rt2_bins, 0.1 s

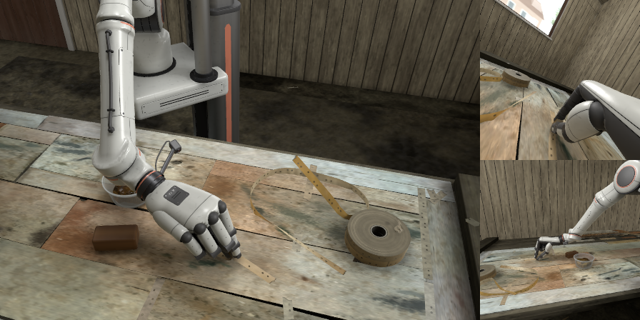R 189 777 38, -33 43 -84, -25 82 52, 0, tips 21 53 178, 24 73 178, 9 64 92, -14 60 82, -31 59 74. Camera 450 1253 733, -39 -66 -64, -86 50 1

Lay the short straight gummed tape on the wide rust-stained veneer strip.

0 128 128 128 128 128 128 255 128 128 128 128 128 128 128 128 129 128 127 130 128 128 128
